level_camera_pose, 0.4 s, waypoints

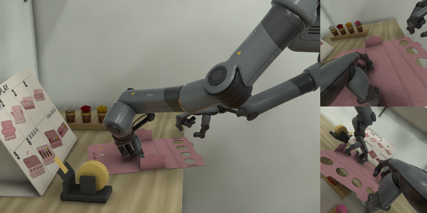R 82 580 1536, -48 87 -9, -85 -49 -17, 29, tips 17 15 108, 27 77 109, 6 44 75, -13 41 66. L -69 617 1401, 39 92 9, 35 -6 -93, 29, tips 17 -15 108, 27 -78 109, 6 -44 75, -13 -40 67. Base. Camera 618, 0 30 95, 100 1 0
R520645634452587491415451483029t500500500i500500500m500500500r500500500 L483654600539592509535494407029t500500500i500500500m500500500r500500500 B500500500

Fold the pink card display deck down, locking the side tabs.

R522656632452587491415451483029 L483657600539592508535493407024t500495499i499505499m500500497r500500497
